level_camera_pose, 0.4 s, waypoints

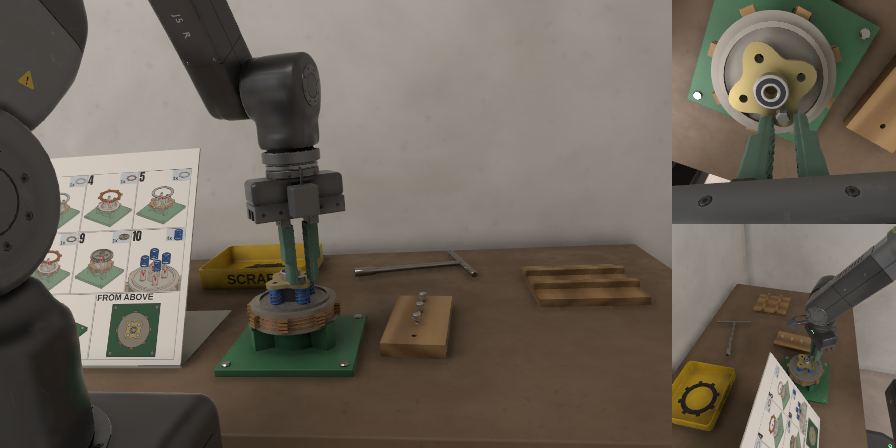R -58 198 652, 0 100 0, 93 0 36, 15. Base. Camera 1128, -2 21 98, 100 8 0
R485550413500600500593500536015 B500500500

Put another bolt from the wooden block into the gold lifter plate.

R492541414500600500589500546019
